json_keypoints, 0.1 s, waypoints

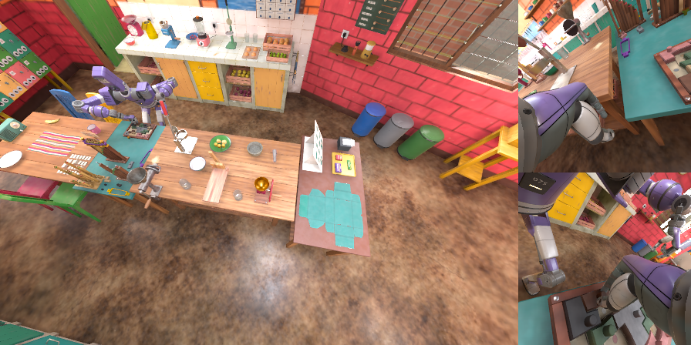R 335 10 802, 7 10 -99, -44 90 6, 2, tips 15 35 125, 16 59 125, 7 45 63, -10 43 55. L 357 404 870, 0 0 -100, -99 -11 0, 14, tips 15 -26 125, 15 -67 125, 6 -43 75, -10 -40 66. Base. Camera 1902 1322 2298, -46 3 -89, 9 100 -1
{"right": {"points": [326.0, -2.2, 920.8, 339.3, -0.1, 801.1, 329.7, 19.4, 802.3], "thumb": [14.8, 35.4, 124.6], "index": [15.6, 59.5, 125.1], "middle": [6.7, 44.8, 62.8], "ring": [-10.0, 43.5, 55.5]}, "left": {"points": [356.6, 404.3, 990.3, 339.7, 402.2, 870.3, 373.6, 405.8, 870.3], "thumb": [14.8, -26.0, 124.7], "index": [15.0, -67.0, 125.3], "middle": [6.2, -43.2, 74.7], "ring": [-10.3, -40.1, 66.4]}, "base": [0.0, 0.0, 0.000]}

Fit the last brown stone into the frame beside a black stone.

{"right": {"points": [325.1, -1.5, 920.8, 338.0, 1.0, 801.1, 329.2, 18.9, 802.2], "thumb": [17.0, 48.2, 120.6], "index": [17.6, 46.8, 120.8], "middle": [6.6, 44.9, 62.9]}, "left": {"points": [357.0, 404.2, 990.7, 339.6, 402.4, 870.7, 374.1, 405.7, 870.7], "thumb": [14.4, -26.0, 124.0], "index": [14.8, -67.5, 125.3], "middle": [6.1, -43.1, 74.7], "ring": [-10.3, -40.1, 66.5]}, "base": [0.2, 0.2, 0.000]}
